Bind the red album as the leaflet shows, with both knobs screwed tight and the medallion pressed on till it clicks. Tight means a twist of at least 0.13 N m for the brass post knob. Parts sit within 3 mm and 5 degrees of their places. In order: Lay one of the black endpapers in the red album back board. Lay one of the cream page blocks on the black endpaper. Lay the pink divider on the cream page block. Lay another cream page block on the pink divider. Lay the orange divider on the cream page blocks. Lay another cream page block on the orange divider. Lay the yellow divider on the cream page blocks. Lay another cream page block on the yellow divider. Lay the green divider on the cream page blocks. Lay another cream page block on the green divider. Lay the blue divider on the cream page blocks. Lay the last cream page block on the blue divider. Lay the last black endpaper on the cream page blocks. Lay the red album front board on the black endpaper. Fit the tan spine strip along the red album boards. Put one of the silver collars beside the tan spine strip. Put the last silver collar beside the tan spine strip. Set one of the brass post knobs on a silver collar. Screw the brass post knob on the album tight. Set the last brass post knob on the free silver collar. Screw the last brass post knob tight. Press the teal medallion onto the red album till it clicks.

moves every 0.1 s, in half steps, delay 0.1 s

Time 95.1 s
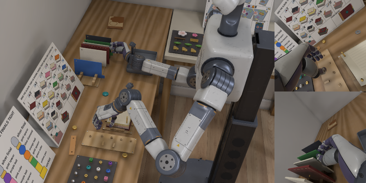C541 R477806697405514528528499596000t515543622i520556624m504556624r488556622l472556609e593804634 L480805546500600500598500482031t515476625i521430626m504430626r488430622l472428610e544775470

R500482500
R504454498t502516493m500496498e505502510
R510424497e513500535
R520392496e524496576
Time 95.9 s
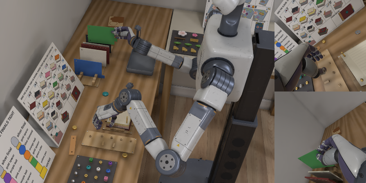C541 R483778695405515526527501596000t516543622i521555625m504555624r488555621l473556609e598803650 L480805546500600500598500482031t515476625i521430626m504430626r488430622l472428610e544775470

R516464427462470503500e514500505
R511490415454462502500e520500504
R510498412450460502500e520500506
R510504412448460500500e517498508
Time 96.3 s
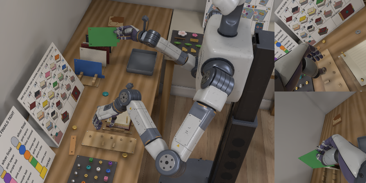C541 R486771680401517502507526596000t516543622i521555625m504555624r488555621l473556609e600803652 L480805546500600500598500482031t515476625i521430626m504430626r488430622l472428610e544775470

R510504412450460498500e513498511
R509508416453460490500e502494520
R507510420455458482500
R504512426456458476500i499488496r500499500l500499500
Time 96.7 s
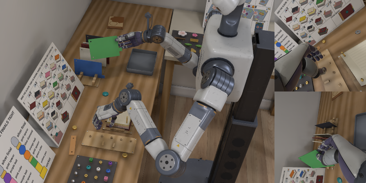C541 R488772661406516471485557581000t516543622i521555625m504555624r488555621l473556609e602802654 L480805546500600500598500482031t515476625i521430626m504430626r488430622l472428610e543775470

R504514428458458474500e472484542
R504516428458456472500e470484542
R502518428460456473500e465486529
R500520426460458473500e461492511
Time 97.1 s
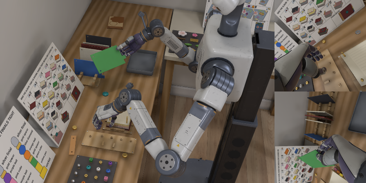C541 R490775646422519441477580556000t516542623i521555625m504555624r487555621l473555609e598800660 L480805546500600500598500482031t515476625i521430626m504430626r488430622l472428610e544775470

R501526422464458473500
R499536414472458472500
R498548405480456474500
R499556400486456475500
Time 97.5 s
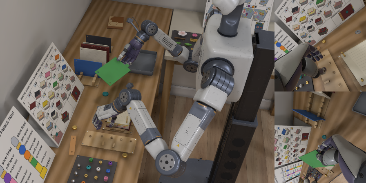C541 R491780629445515418480593531000t516542623i521555625m504555624r487555621l473555609e590799661 L480805546500600500598500482031t515476625i521430626m504430626r488430622l472428610e543775470

R499558400488456477500
R497558397490458477500
R497556399490458477500
R499546418492466481500t501516493i499487494m500496499r501498499l500499500e455490484
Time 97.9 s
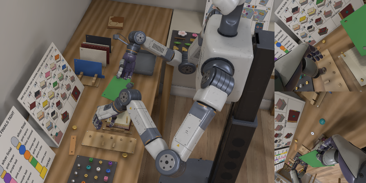C541 R492792608474514404488598518000t516542623i521555625m504555624r487555621l473555609e582798656 L480805546500600500598500482031t515476625i521430626m504430626r488430622l472428610e543775470

R499534440493474485500e466488503
R501520470e481490510
R501508490
hold
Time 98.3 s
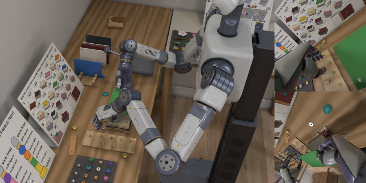C541 R492797597490512401494599512000t516542623i521555625m504555624r488554621l473554609e575797655 L480805546500600500598500482031t515476625i521430626m504430626r488430622l472428610e543775470

hold
hold
R500506500504498498500
R500514500506498497500
R500518500508496495500
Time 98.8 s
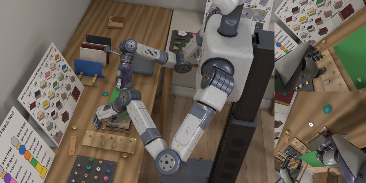C541 R492798597490513401494599513000t516542623i521555625m504555624r488554621l473554609e575796655 L480805546500600500598500482031t515476625i521430626m504430626r488430622l472428610e544775470

R500520500508498495500
R500520500
R502520500
R502518500
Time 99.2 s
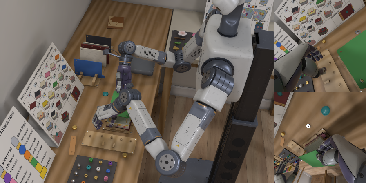C541 R492802597492518402497598518000t516542623i521555625m504555624r488554621l473554609e574796656 L480805546500600500598500482031t515476625i521430626m504430626r488430622l472428610e544775470

R500516500
hold
hold
hold
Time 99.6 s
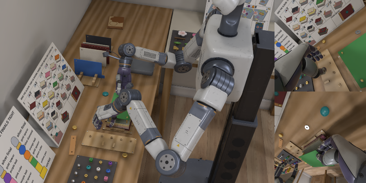C541 R493805597492518402497598518000t516542623i521555625m504555624r488554621l473554609e575796655 L480805546500600500598500482031t515476625i521430626m504430626r488430622l472428610e544775470

R500510500
R500520500t500512496i499491497m500497499r500499500
R500526500502498498500t500504499i500497499m500499500r500499500
R500524500506498497500t500499500i500501500m500501500r500501500l500501500
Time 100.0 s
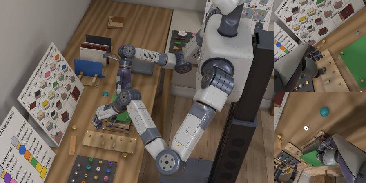C541 R493807597492518402497598518000t516542623i521555625m504555625r488554621l473554609e576797655 L480805546500600500598500482031t515476625i521430626m504430626r488430622l472428610e544775470

R498514498515498491500t500498500i500502500m500502500r500502500l500503500
R500508500521498486500t500501500i500500499m500500499r500501500l500501500
R501500508521498488500t500499500i500501500m500502500r500502500l500502500
R502498522515498491500t500499499
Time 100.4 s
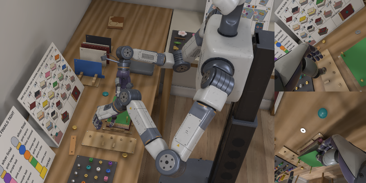C541 R493810597495528404503596528002t516540623i521556625m504556624r488556621l473556609e573795655 L480805546500600500598500482031t515476625i521430626m504430626r488430622l472428610e544775470

R506490547504500496500
R508480567494502501500
R509472579491510515500t500499500r500501500l500504500
R509468581491518529500t500497501i500501500m500501500r500502500l500505500
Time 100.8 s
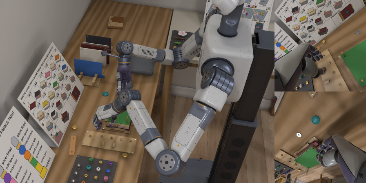C541 R494808607495530405505595530004t515539622i521557625m504558625r488557621l473557609e572794660 L480805546500600500598500482031t515476625i521430626m504430626r488430622l472428610e544775470

R511470577496528542500l499504500
R512476571502536548500t500497501i500502500
R512480569504540552500t500498501r499501500
R512482567506540553500
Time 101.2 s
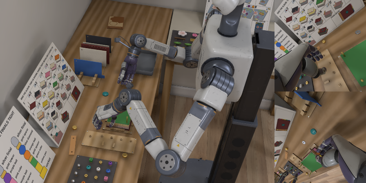C541 R495802623465523409480593531009t515535624i521559625m504559625r488559621l472562609e594797666 L480805546500600500598500482031t515476625i521430626m504430626r488430622l472428610e544775470

R510484569508542553500t500499501
R508484567510542551500
R506490571518542544500
R504496573529544535500
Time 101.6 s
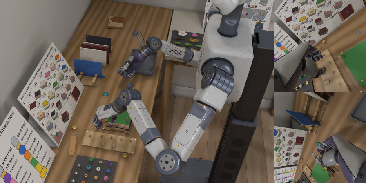C541 R495799636439513422462582543010t515534625i521560625m504559625r487560621l472562609e611799662 L480805546500600500598500482031t515476625i521430626m504430626r488430622l472428610e544775470

R499500576536546529500
R497502578540548526500e534512427
R495504578542548522500e523508442
R494506576542548522500e512506451
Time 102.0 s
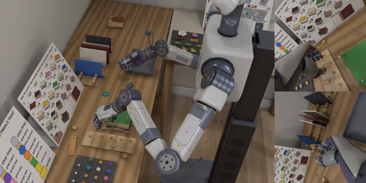C541 R495798652416515447465560572010t515534625i521560625m504559625r487560621l472562609e622801651 L480805546500600500598500482031t515476625i521430626m504430626r488430622l472428610e544775470

R490510575543550518500e497510444
R486514575541550514500e476514432
R479516577542552508500e454516428
R475520576542552504500e438516432
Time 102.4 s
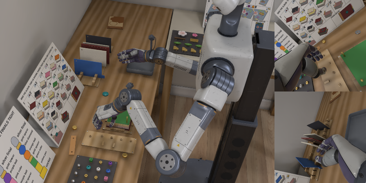C541 R493800669403515481487533594010t515534625i521560625m504559625r487560621l472562609e622802641 L480805546500600500598500482031t515476625i521430626m504430626r488430622l472428610e544775470

R469524576542552500500e424512451
R466524573538550499500e416508471
R465518559530540499500e424504498
R471512540522528500500e442502517
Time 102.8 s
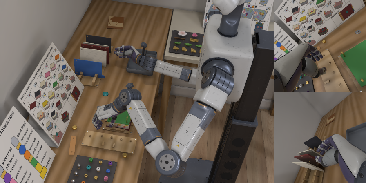C541 R487804685403515518519506598010t515534625i521560625m504559625r487560621l472562609e610805632 L480805546500600500598500482031t515476625i521430626m504430626r488430622l472428610e544775470

R480504520e466500521
R491502509504506500500
R498500500
hold
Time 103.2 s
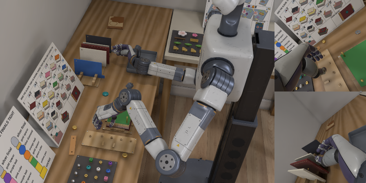C541 R484805689405514528528499596010t515534625i521560625m504559625r487560621l472562609e602805635 L480805546500600500598500482031t515476625i521430626m504430626r488430622l472428610e544775470

hold
R490502501
R482502502
R469502505
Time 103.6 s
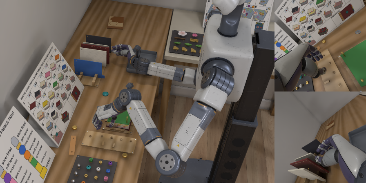C541 R483805689405514528528499596010t515534625i521560625m504559625r487560621l472562609e602805635 L480805546500600500598500482031t515476625i521430626m504430626r488430622l472428610e544775470

R463502505
R467502505
R478502502t500503500i500497501m500498501r500497500l500497500
Rt500506498i500497499m501499500
